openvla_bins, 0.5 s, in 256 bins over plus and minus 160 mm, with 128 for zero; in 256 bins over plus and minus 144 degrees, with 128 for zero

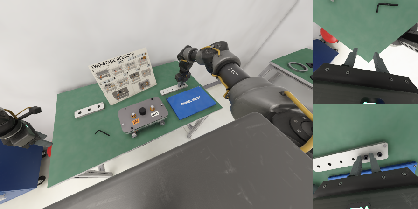R 202 -165 887, 0 56 83, 91 -34 23, 24. L -496 160 466, 1 57 82, 81 48 -33, 48. Base. Camera 667, 0 -57 -82

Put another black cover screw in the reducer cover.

128 128 128 128 128 128 0 128 128 128 128 128 128 110 128 128 128
